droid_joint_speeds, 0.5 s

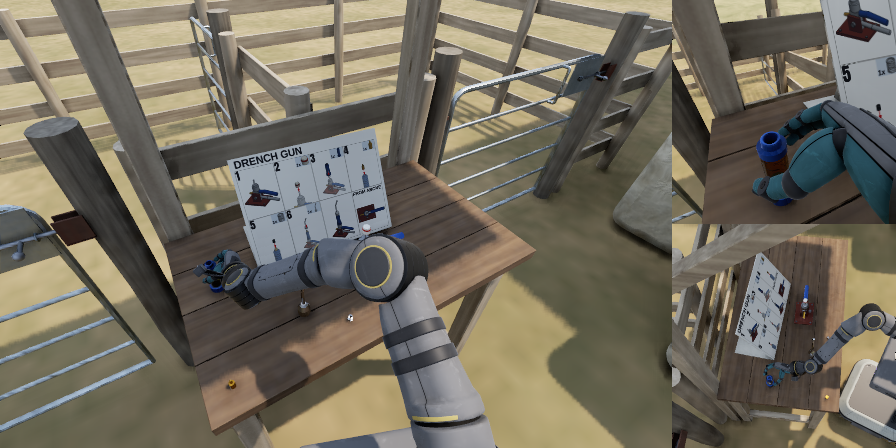R joints -1 63 48 89 38 -35 -5, 581 369 73, 27 72 -64, 94 -35 0, 52, tips 13 7 104, 18 71 106, 4 72 105. Torso joints 592. Base. Camera 22 147 709, 72 -11 -68, -15 -99 0

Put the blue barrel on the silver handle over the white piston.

[0.00, -0.01, 0.00, 0.00, 0.03, 0.02, -0.02, 0.53, 0.000, 0.016, 0.000, 0.000, -0.014, 0.000, 0.000, -0.016, 0.000, 0.000, 0.000, 0.000, 0.000]
